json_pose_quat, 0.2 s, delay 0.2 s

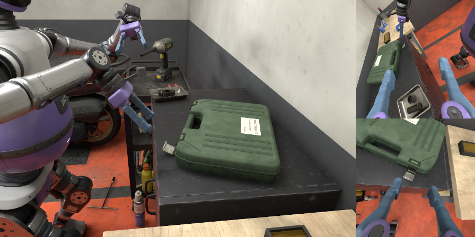R 495 -320 130, 64 -10 -77, -16 -99 0, 60. L 444 95 242, 1 -84 -55, -95 16 -26, 100. Camera 499 -980 485, 12 88 -47, 99 -12 2
{"right": {"position": [0.495, -0.320, 0.130], "rotation": [0.026, 0.937, -0.074, 0.341], "gripper": 0.060}, "left": {"position": [0.444, 0.095, 0.242], "rotation": [0.279, 0.520, -0.709, 0.386], "gripper": 0.100}}

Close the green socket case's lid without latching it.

{"done": true}
